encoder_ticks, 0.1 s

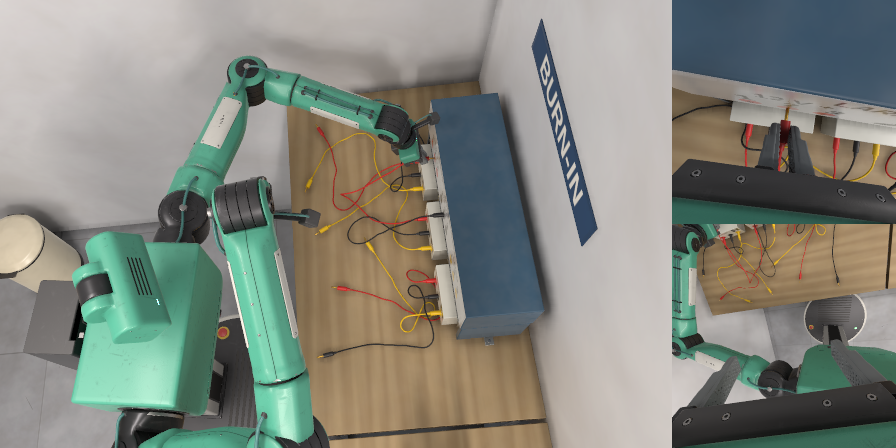R joints 128 -1 -59 83 -53 103 -83, 315 147 650, -3 26 -97, 11 -96 -26, 110. L joints 76 78 -82 97 74 -62 29, 615 553 165, 42 5 -91, 12 -99 0, 11. Torso joints 705. Base. Camera 529 -246 1611, -9 38 -92, 100 5 -8
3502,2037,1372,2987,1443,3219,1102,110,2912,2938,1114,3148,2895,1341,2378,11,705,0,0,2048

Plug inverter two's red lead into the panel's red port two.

3501,2037,1371,2987,1443,3219,1101,110,2912,2917,1118,3118,2898,1340,2367,0,705,0,0,2048
